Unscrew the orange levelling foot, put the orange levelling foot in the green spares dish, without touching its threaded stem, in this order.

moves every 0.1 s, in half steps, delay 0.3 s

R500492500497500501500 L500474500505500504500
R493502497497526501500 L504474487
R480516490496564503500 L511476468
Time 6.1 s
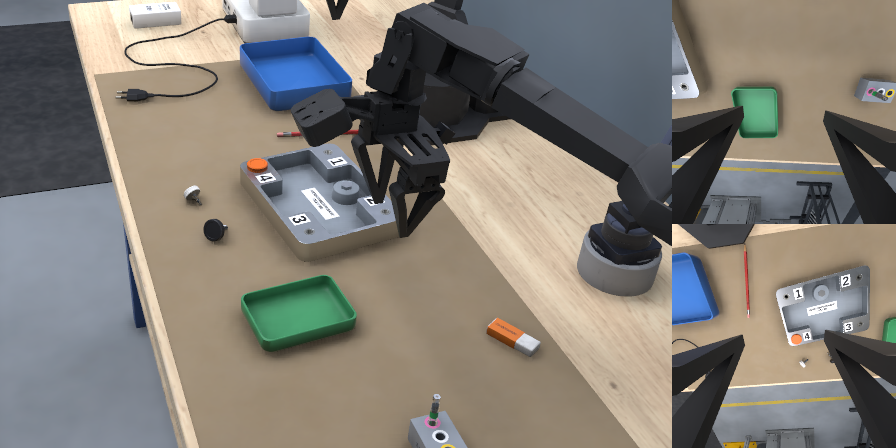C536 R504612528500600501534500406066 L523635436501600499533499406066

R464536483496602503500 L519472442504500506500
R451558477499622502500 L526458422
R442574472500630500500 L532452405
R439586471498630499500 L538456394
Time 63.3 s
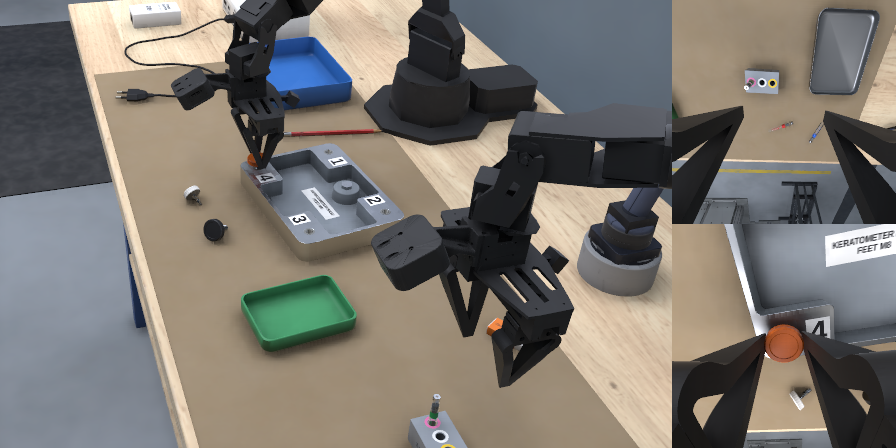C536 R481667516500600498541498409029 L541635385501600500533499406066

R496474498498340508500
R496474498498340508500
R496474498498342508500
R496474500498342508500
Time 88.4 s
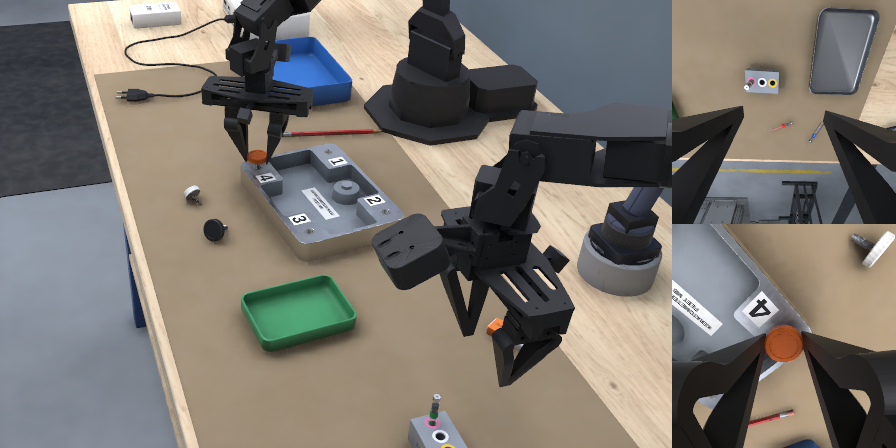C536 R482666516500600498400500503029 L541634385501600500533500406066

R495476496497340510500
R495476496497340510500
R495476496497340510500
R495476496498340508500
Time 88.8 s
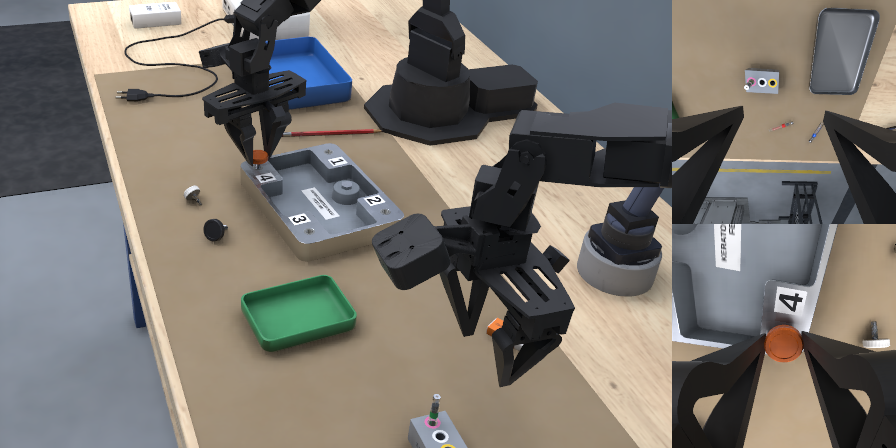C536 R481666516500600498435498424029 L541634385501600500533500406066

R495476496498340508500
R497476496498342508500
R497476496498342508500
R497476496498342508500
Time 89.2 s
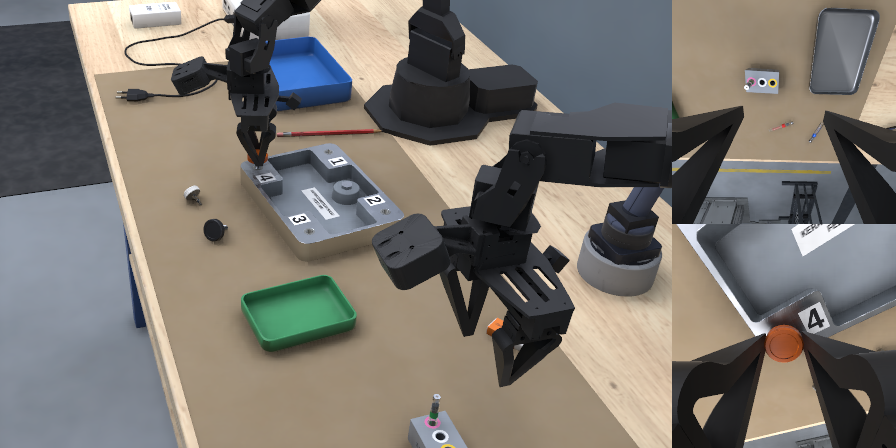C536 R481666516500600498520498402029 L541634385501600500533500406066

R496476498498340508500
R496476498498340508500
R495476497498340508500
R495476497497340510500
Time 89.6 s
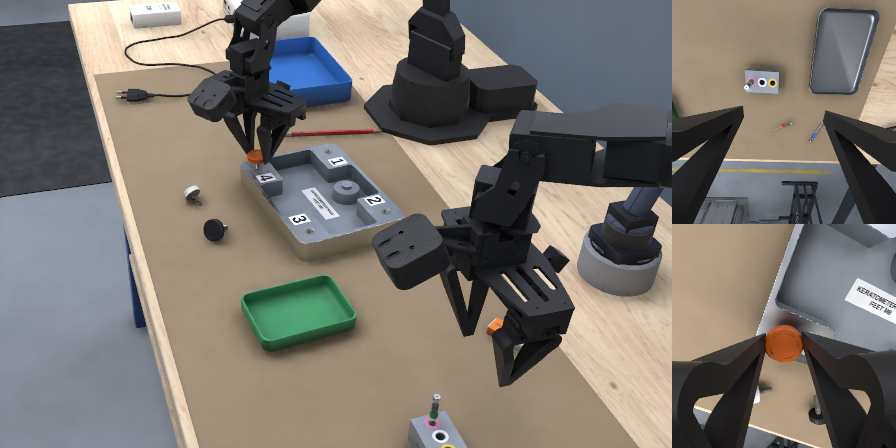C536 R481666516500600498589499454029 L541634385501600500533500406066

R495476497497342510500
R495476497497342510500
R495476497497342510500
R495476497497340510500
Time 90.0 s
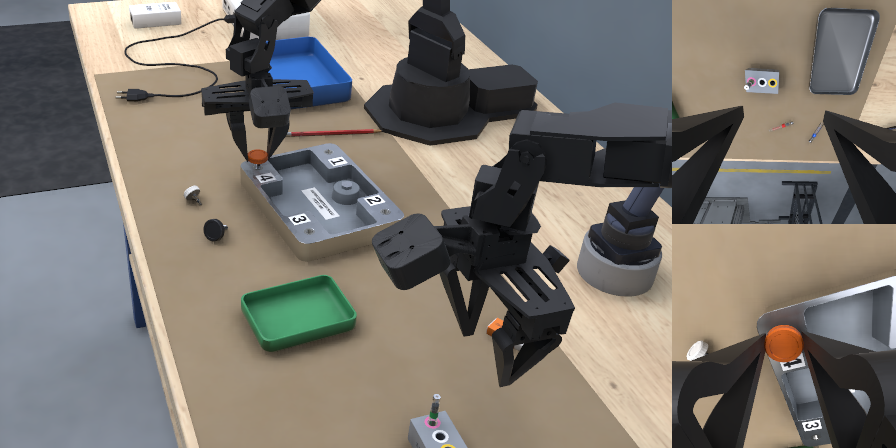C536 R482666516500600498595501531029 L541634385501600500533500406066

R493476497497340510500
R493476497497346510500
R494476495496382509500
R494476495497422507510
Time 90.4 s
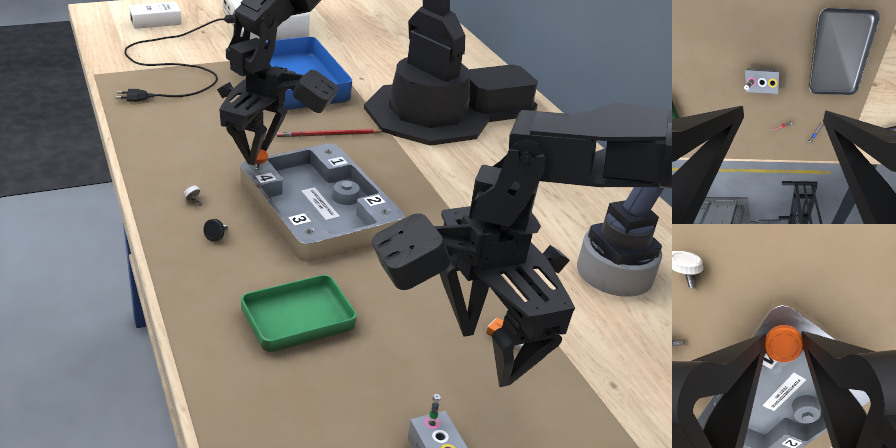C536 R482666516500600498525502597029 L541634385501600500533500406066

R494476495495462506509
hold
R494476495495494506500
hold
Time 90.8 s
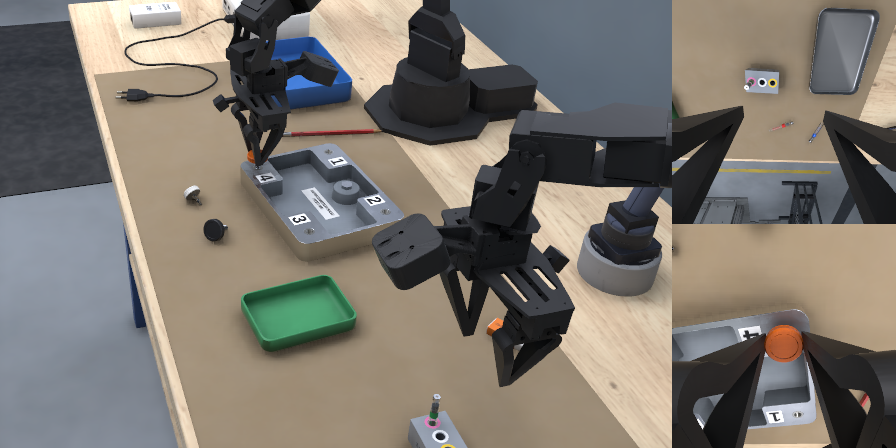C536 R482666516500600498455501589029 L541634385501600500533500406066

hold
R494476495494548504500
R494476495494598504500
R493476497493642501500
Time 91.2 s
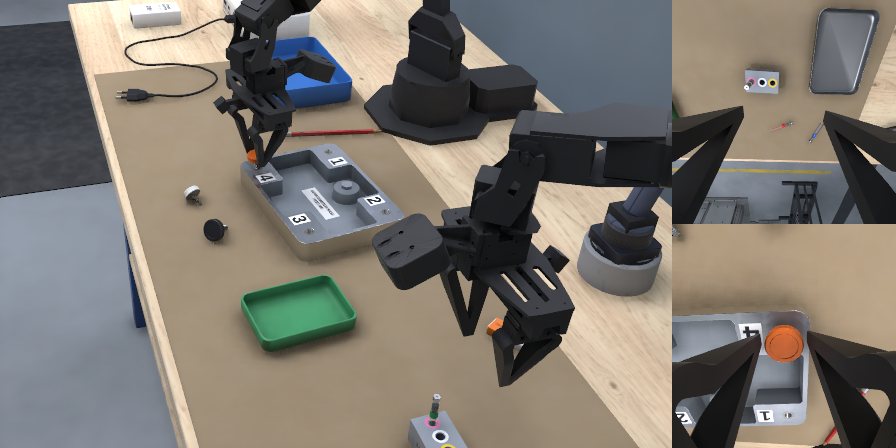C536 R482666516500600498448502586038 L541634385501600500533500406066

R493476497493656501500
R493476497493658501500
R494476495493660501500
R494476495493660501500
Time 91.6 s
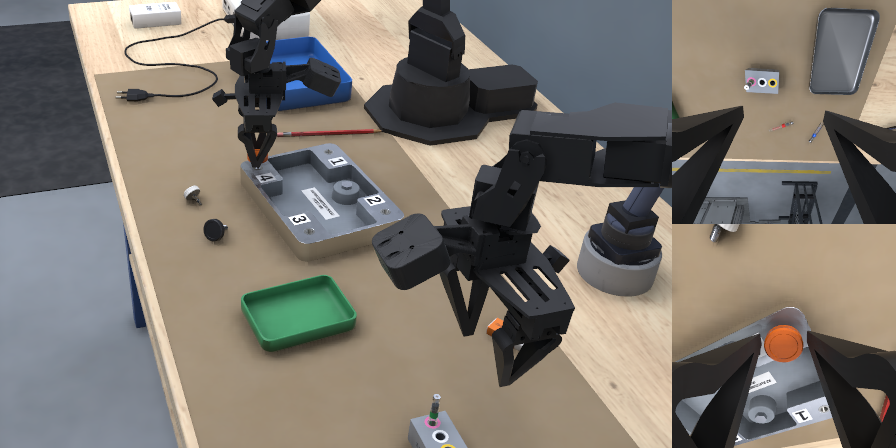C536 R482666516500600498487502599038 L541634385501600500533500406066

R494476495493660501500
R494476495493658501500
R494476495493658501500
R494476495493658501500
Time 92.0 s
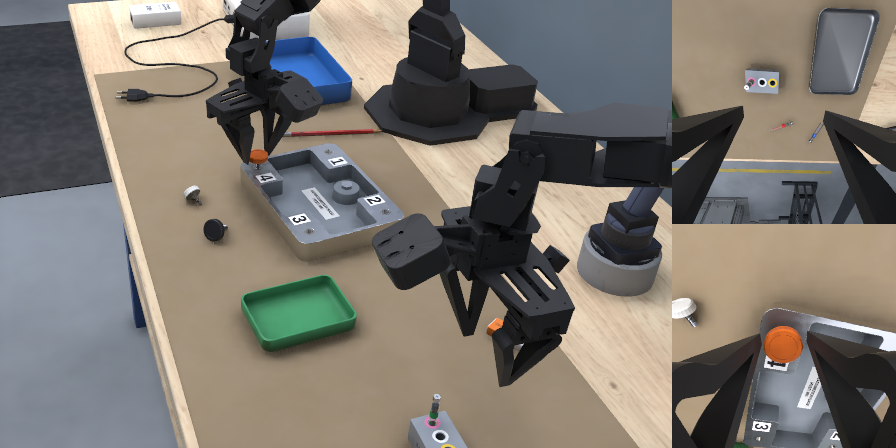C536 R482666516500600498569501572038 L541634385501600500533500406066

R494476495493660501500
R494476495493660501500
R494476495493660501500
R494476495493658501500
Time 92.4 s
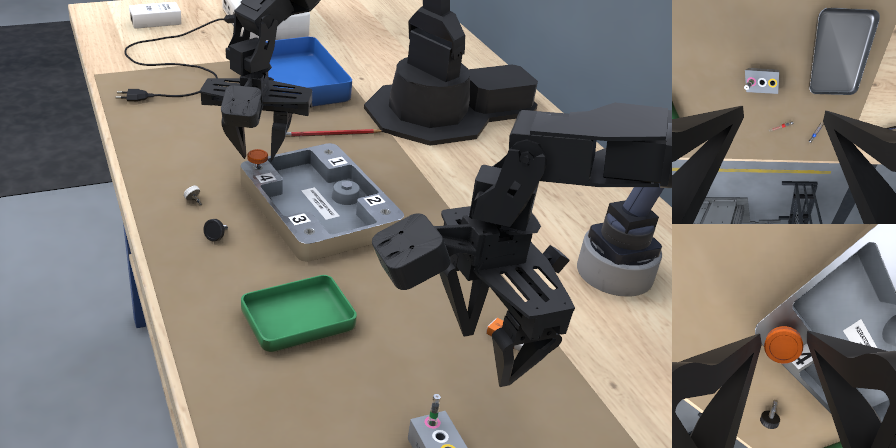C536 R482666516500600498598500480038 L541634385501600500533500406066

R494476495493660501500
R494478495493660501500
R494478495493660501500
R494478495493658501500
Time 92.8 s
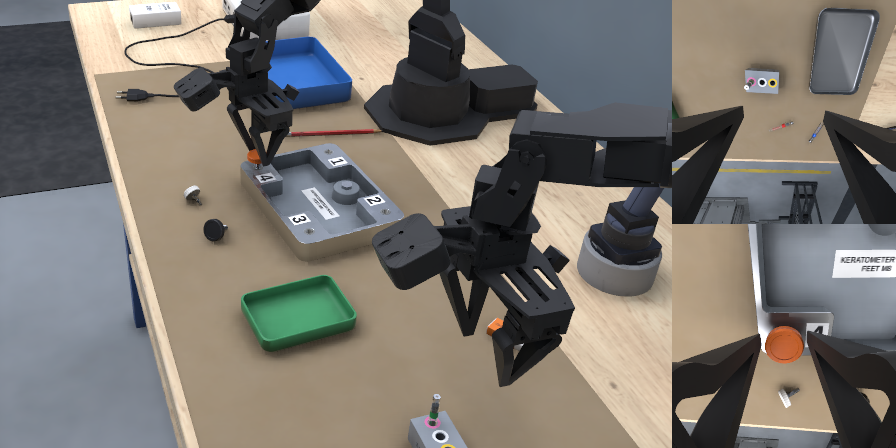C536 R482666516500600498545498411038 L541634385501600500533500406066

R494478495493658501500
R494478495493658501500
R494478495493660501500
R495478496493660501500
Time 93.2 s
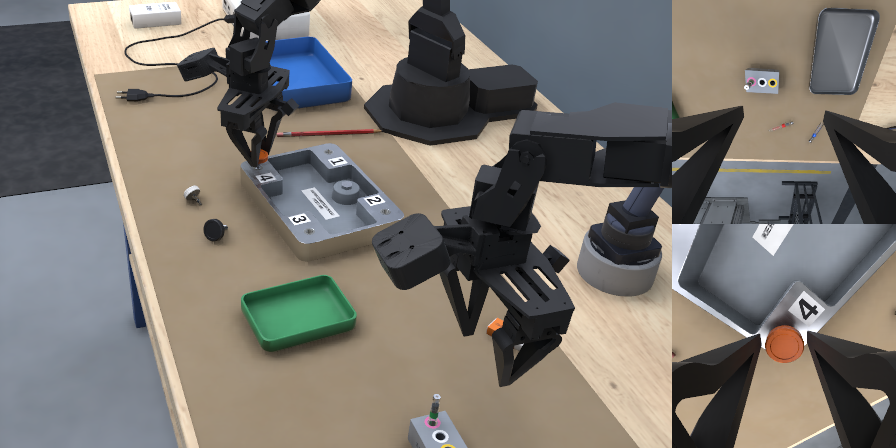C536 R482666516500600498458498409038 L541634385501600500533500406066

R495478496493660501500
R494478495493660501500
R494478495493652501500
R494478495495618502500
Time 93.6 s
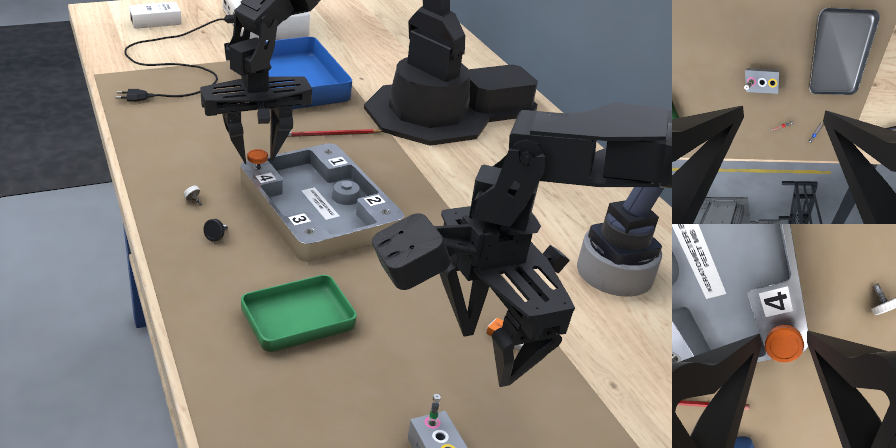C536 R482665516500600498403499476038 L541634385501600500533500406066

R494476495494578504484
R494476495494540504500
hold
hold
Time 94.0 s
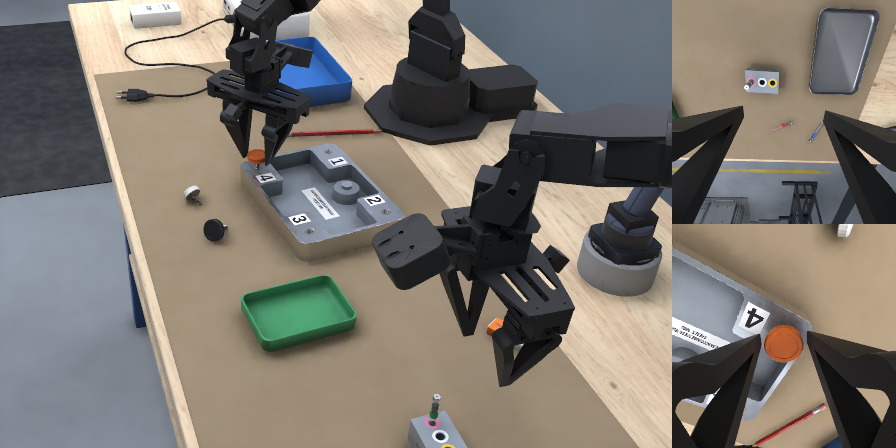C536 R482665516500600498414501552037 L541634385501600500533500406066

R494476495496496505500
R494476495497454507500
R494476495497404507490
R494476495497362510500
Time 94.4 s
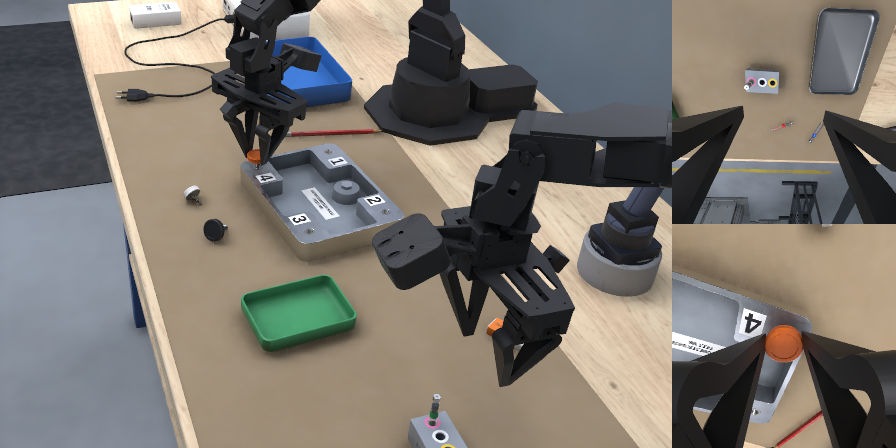C536 R482665516500600498420501561029 L541634385501600500533500406066

R494476495497346510500
R494476495497342510500
R494476495497340510500
R494476495497340510500
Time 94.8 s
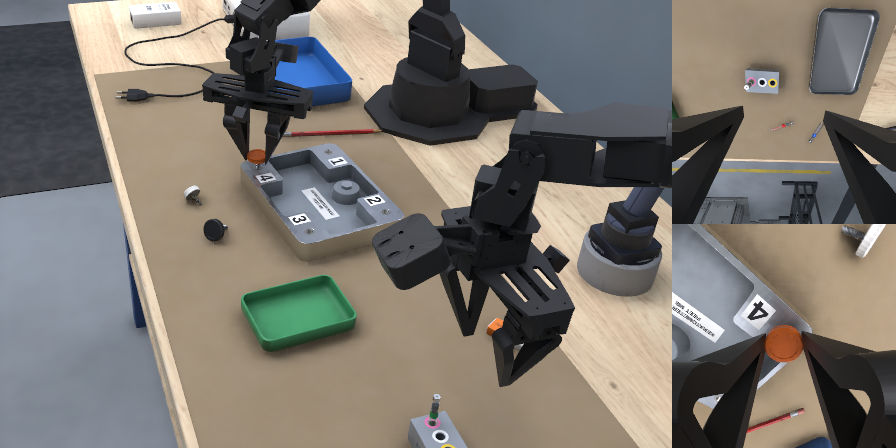C536 R482665516500600498401500514029 L541634385501600500533500406066

R495476496497340510500
R495476496497342510500
R495476496497342510500
R495476496497340510500
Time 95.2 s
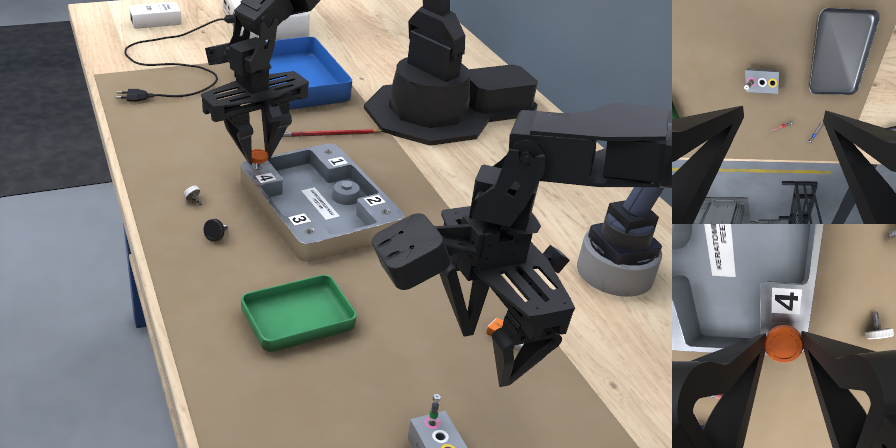C536 R481665516500600498427498431029 L541634385501600500533500406066

R495476496498340508500
R495476496498340508500
R495476496498340508500
R495476497498340508500
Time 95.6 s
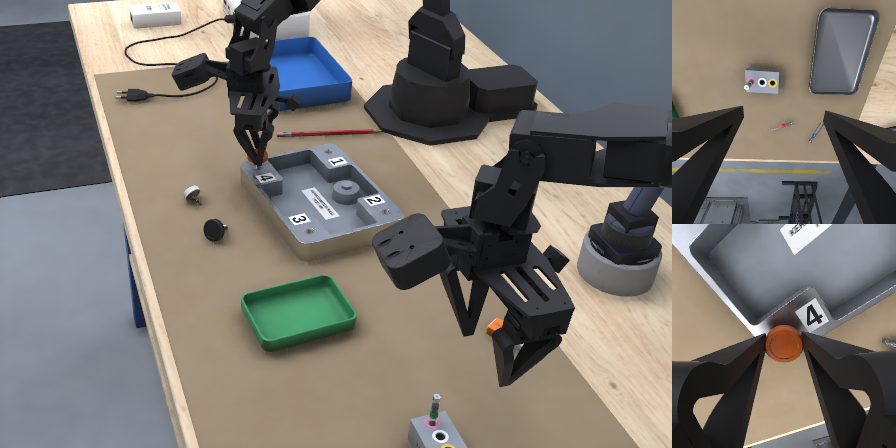C536 R481665516500600498497498400029 L541634385501600500533500406066

R495476497498340508500
R495476497498342508500
R495476497498342508500
R495476497497342510500
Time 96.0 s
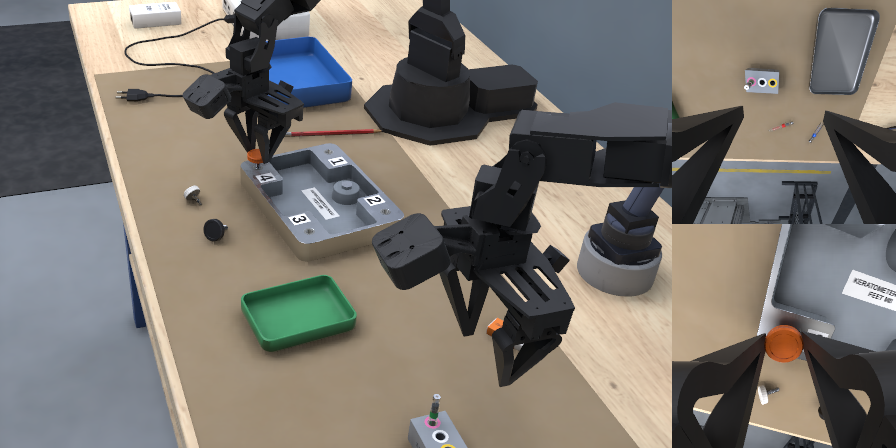C536 R481665516500600498583499445029 L541634385501600500533500406066

R495476497497342510500
R495476497497342510500
R495476497497342510500
R495476497497340510500
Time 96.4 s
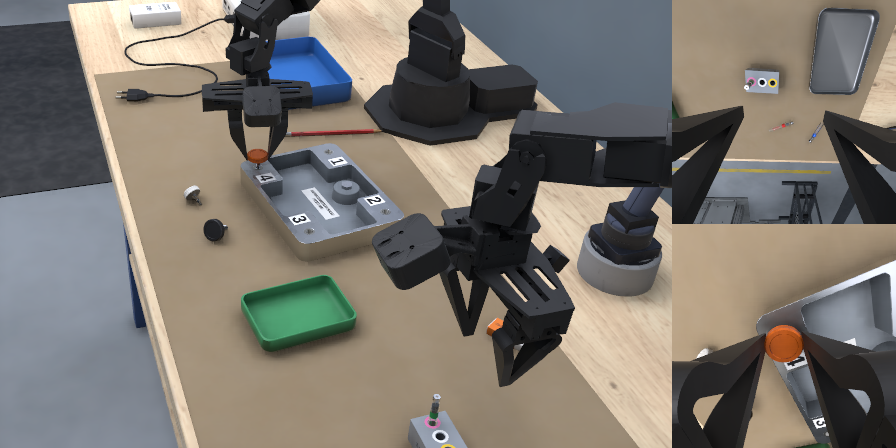C536 R482665516500600498595501531029 L541634385501600500533500406066

R493476497497340510500
R493476497497340510500
R493476497497348510500
R493476497497382510500
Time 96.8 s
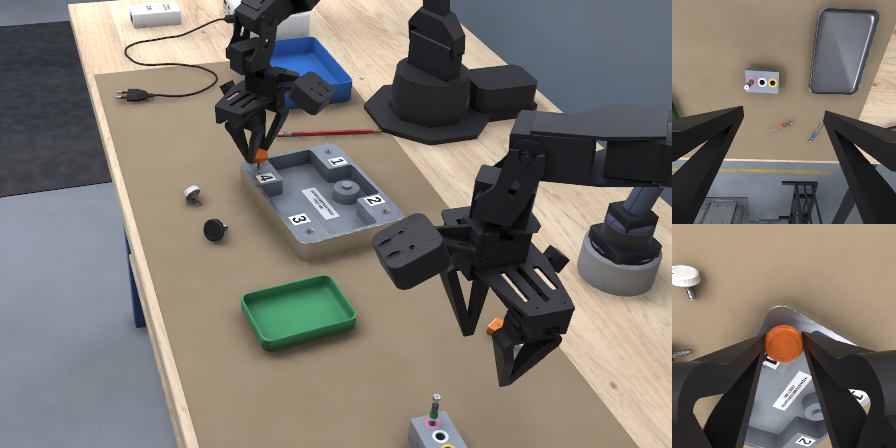C536 R482665516500600498536502593029 L541634385501600500533500406066

R493476497497422507510
R493476497497460507509
hold
hold
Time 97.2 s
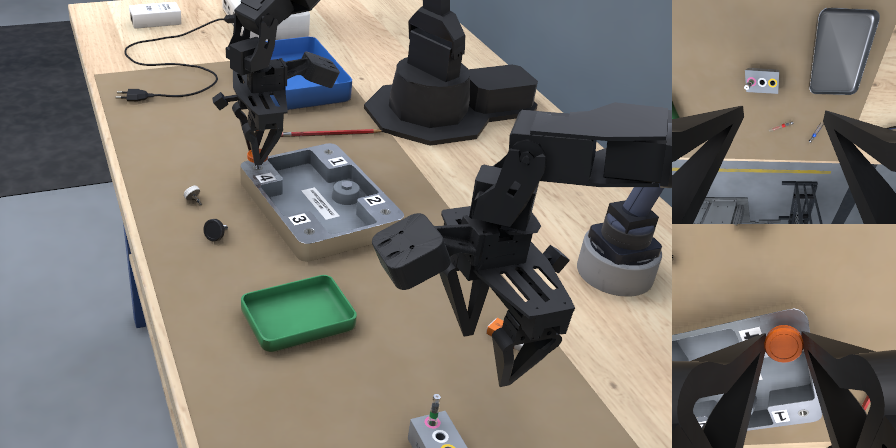C536 R482665516500600498459502591030 L541634385501600500533500406066

hold
hold
R494476495494548504500
R494476495493598501500
R495476496493640501500
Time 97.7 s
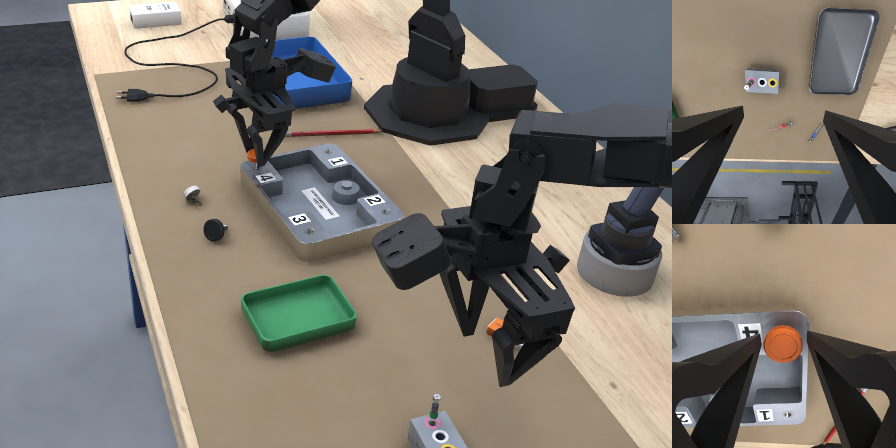C536 R482665516500600498449501586038 L541634385501600500533500406066

R495476496493654501500
R495476496493658501500
R495476496493660501500
R495476496493660501500
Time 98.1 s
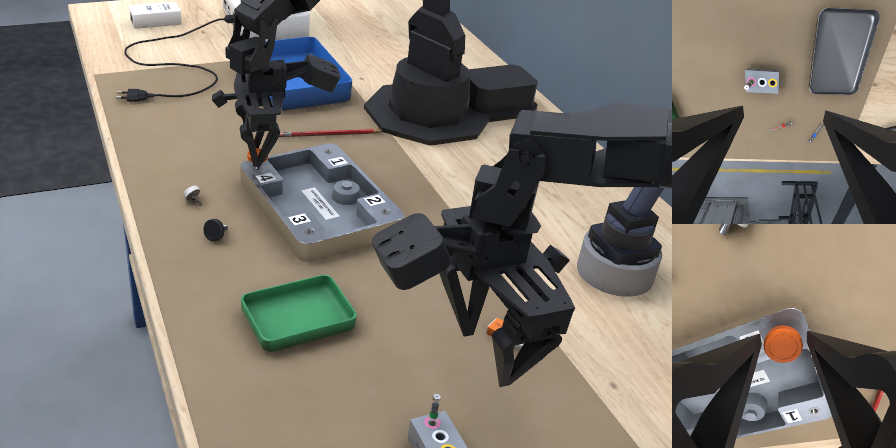C536 R482665516500600498487502599038 L541634385501600500533500406066

R495476496493658501500
R495476496493658501500
R495476496494658499500
R495476496494660499500
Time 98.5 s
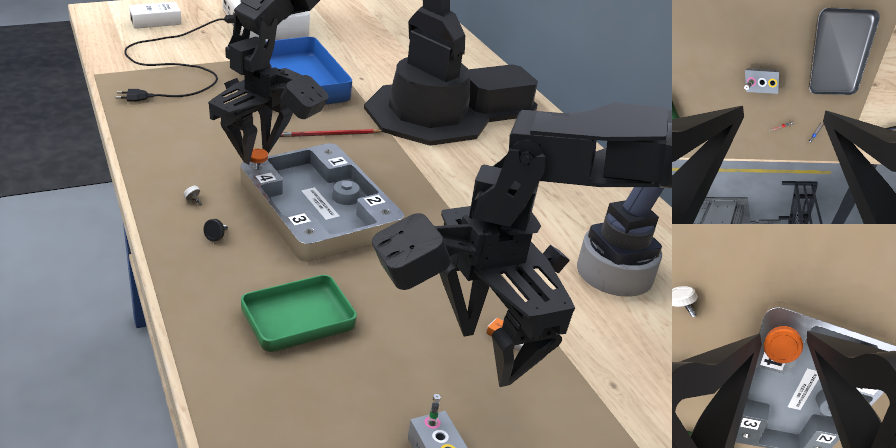C536 R482665516500600498569501572038 L541634385501600500533500406066

R495476496494660499500
R494478495493660501500
R494478495493660501500
R494478495493658501500
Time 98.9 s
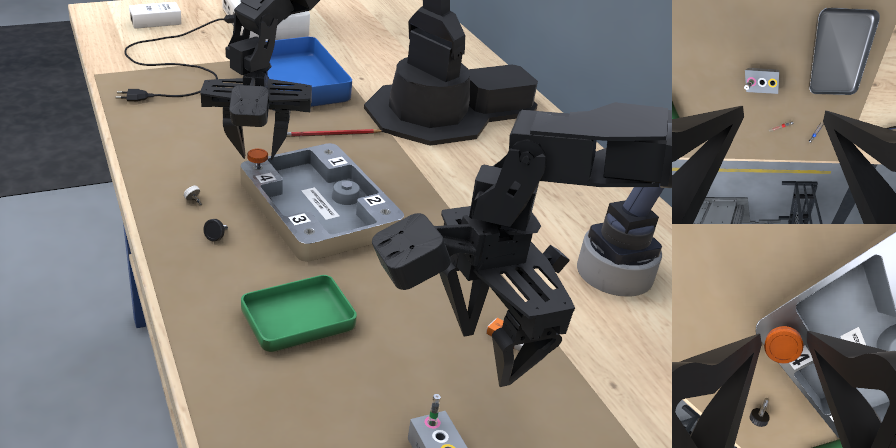C536 R482665516500600498600500491038 L541634385501600500533500406066

R494478495493658501500
R494478495494658499500
R494478495494660499500
R494478495494660499500
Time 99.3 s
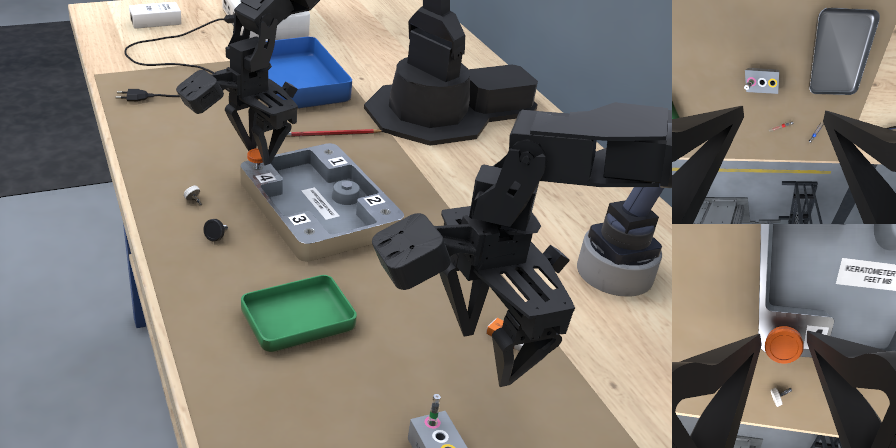C536 R482665516500600498555498416038 L541634385501600500533500406066

R494478495496660500500
R494478495496660500500
R494478495496660500500
R494478495495658502500
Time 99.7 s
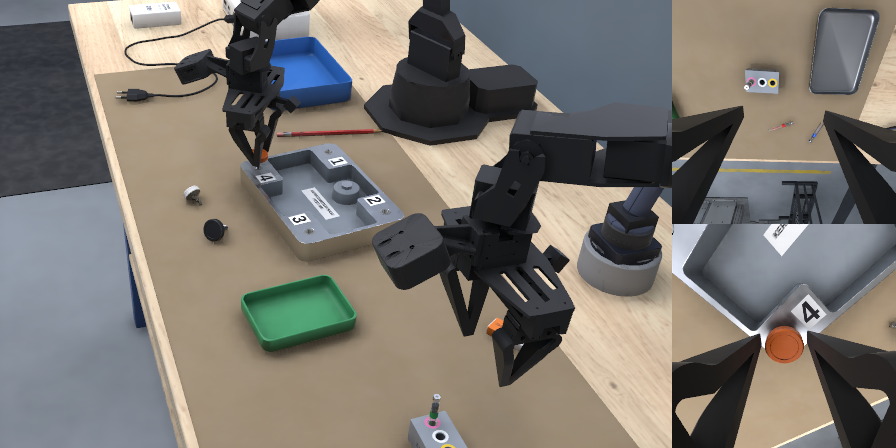C536 R482665516500600498469498405038 L541634385501600500533500406066

R494478495493658501500
R494478495493658501500
R495478493493652501500
R495478496495620502500
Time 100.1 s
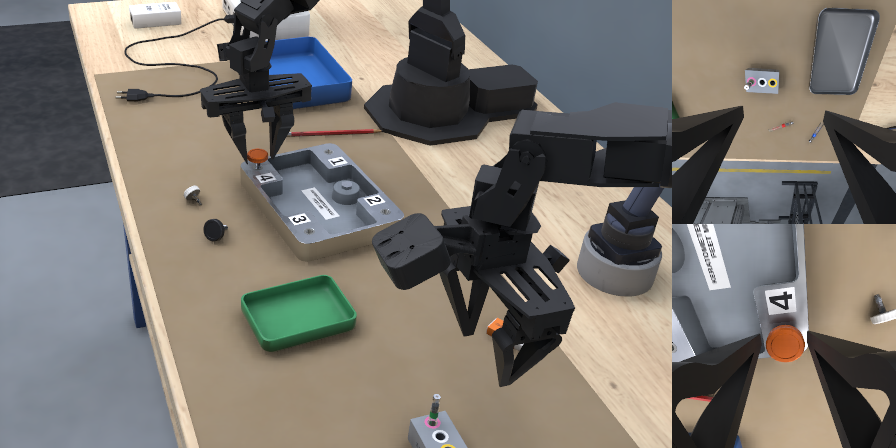C536 R482665516500600498406500466038 L541634385501600500533500406066

R495478496494578504484
R495478496496540505500
hold
hold
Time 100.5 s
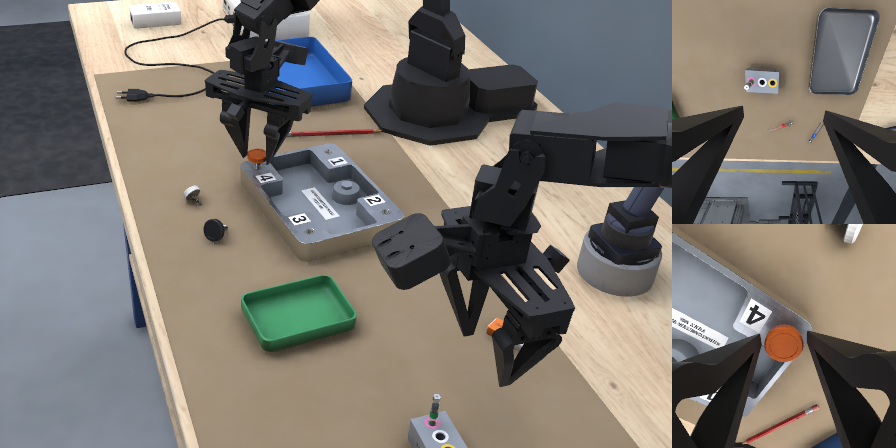C536 R482665516500600498412501547038 L541634385501600500533500406066

R494478495495494506500
R494478495495452506500
R494478495497402507490
R494478495496364509500
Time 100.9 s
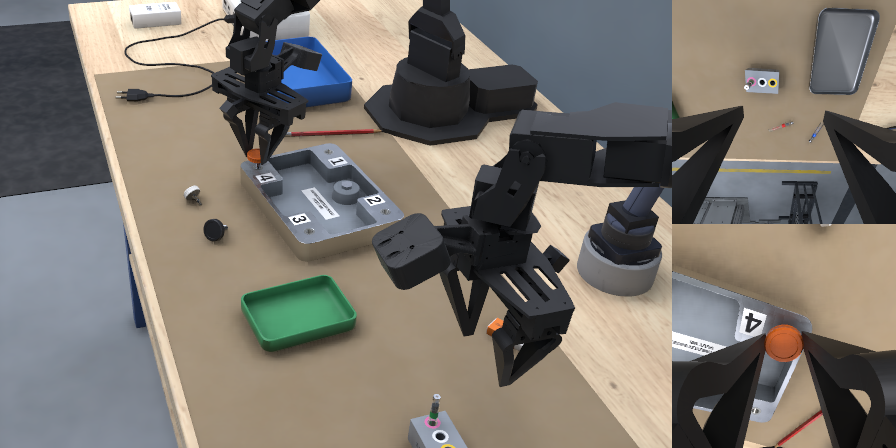C536 R482665516500600498421501561029 L541634385501600500533500406066

R494478495497346510500
R495478496497342510500
R496478494497340510500
R496478494497340510500
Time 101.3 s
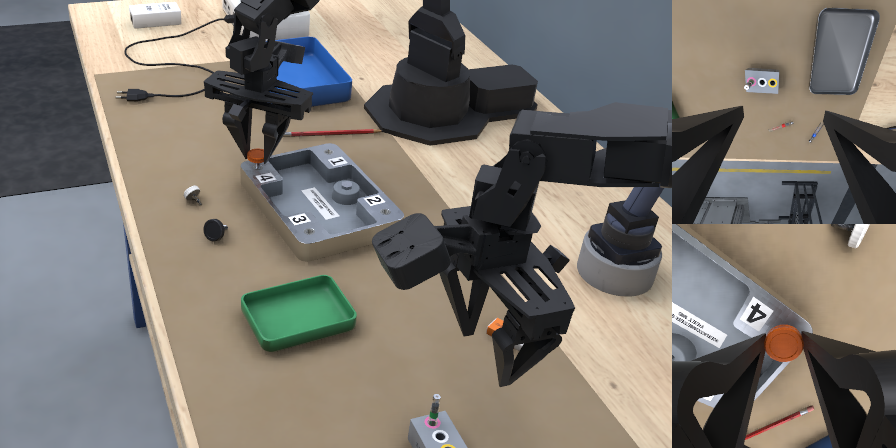C536 R482665516500600498403500525029 L541634385501600500533500406066

R496478494497340510500
R496478494497340510500
R496478494498340508500
R495478496498340508500
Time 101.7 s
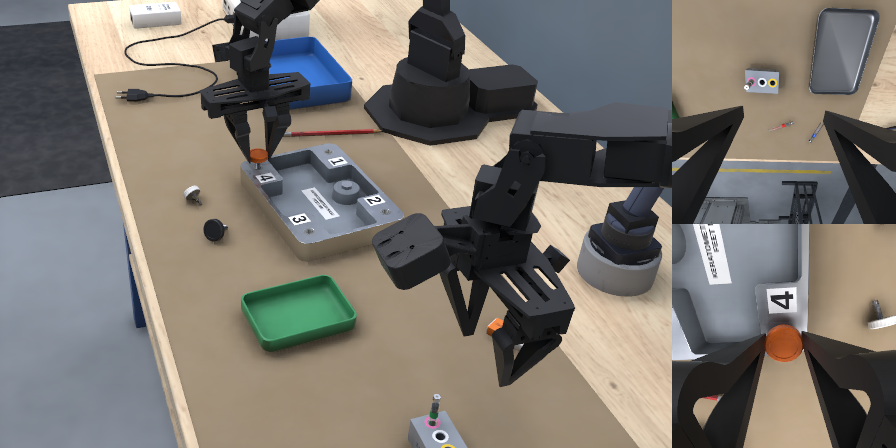C536 R481665516500600498420499440029 L541634385501600500533500406066

R495478496498340508500
R495478496498340508500
R497478496498340508500
R497476496498342508500
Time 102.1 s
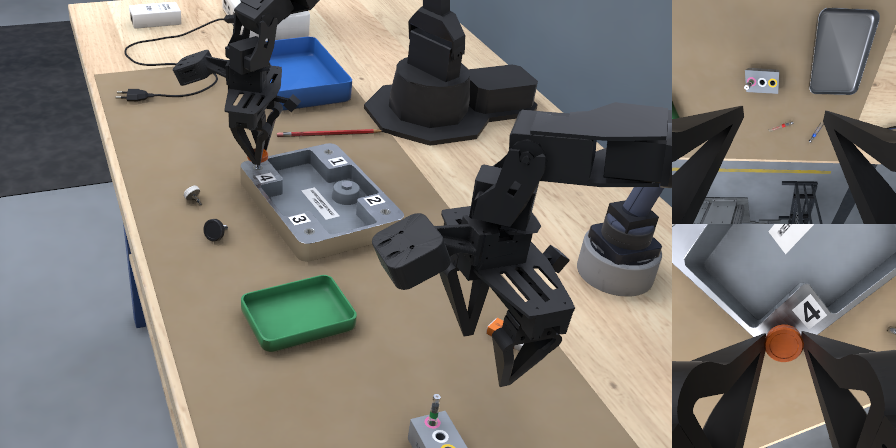C536 R481665516500600498497498400029 L541634385501600500533500406066

R497476496498340508500
R497478496498340508500
R495478496498340508500
R495478497498342508500
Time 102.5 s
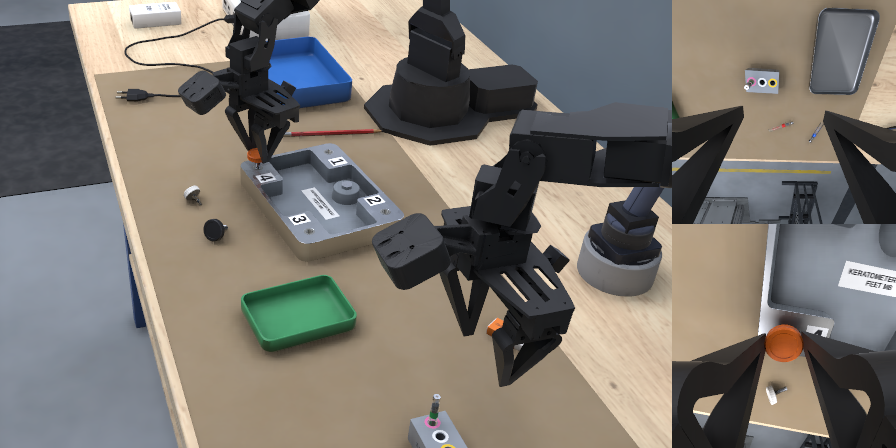C536 R481665516500600498576499436029 L541634385501600500533500406066

R495478497497342510500
R495478497497340510500
R495478497497340510500
R495478497497342510500
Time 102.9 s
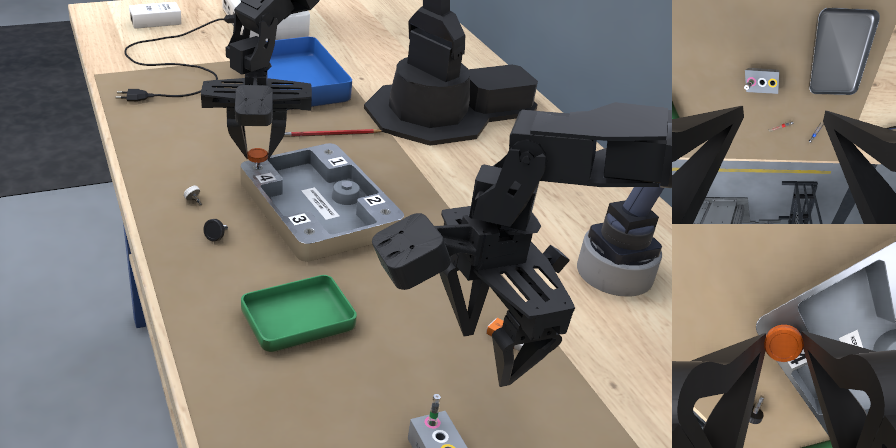C536 R482665515500600498598501520029 L541634385501600500533500406066

R495476497497342510500
R493476497497342510500
R493476497497348510500
R493476497496380509500
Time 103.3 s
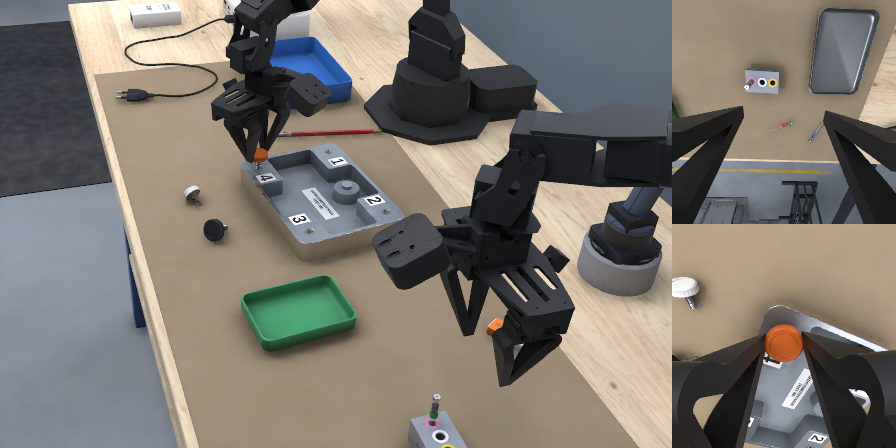C536 R482665516500600498546502589029 L541634385501600500533500406066

R493478497497420507510
R494478495495460506509
hold
hold
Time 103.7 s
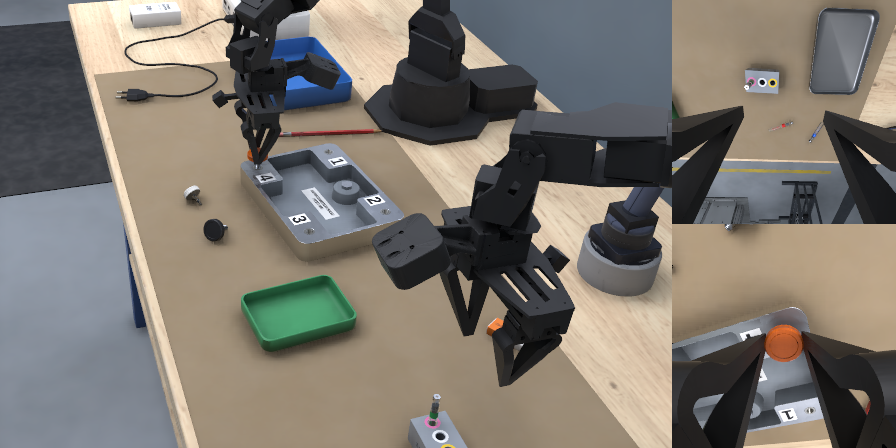C536 R482665516500600498464502593029 L541634385501600500533500406066

hold
hold
R493478497496548505500
R493478497495598502500
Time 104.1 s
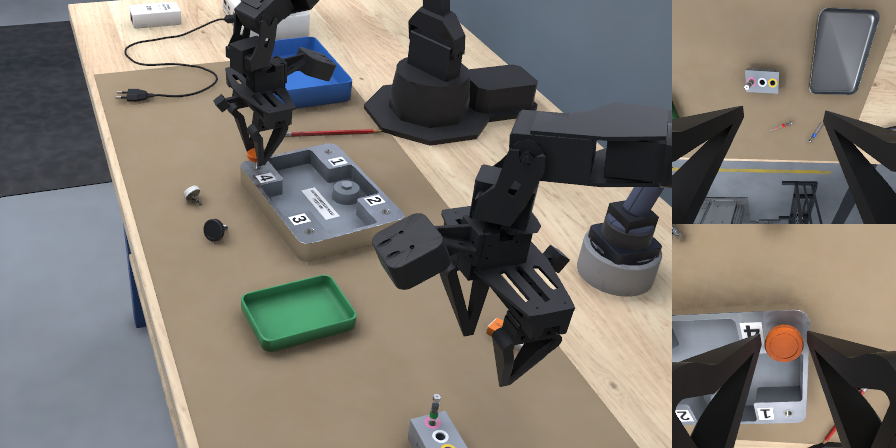C536 R482665516500600498448502586038 L541634385501600500533500406066

R493478497495640502500
R494478495493654501500
R494478495493660501500
R494478495493660501500
R494478495493660501500
